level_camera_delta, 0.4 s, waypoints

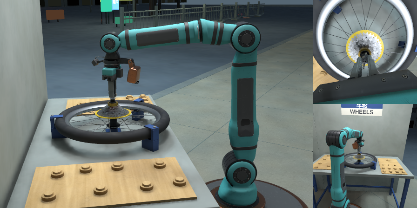R -188 416 1556, 0 100 0, 23 0 97, 17. Camera 601, 0 28 96, 100 0 0

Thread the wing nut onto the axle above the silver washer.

R501503500500522500492
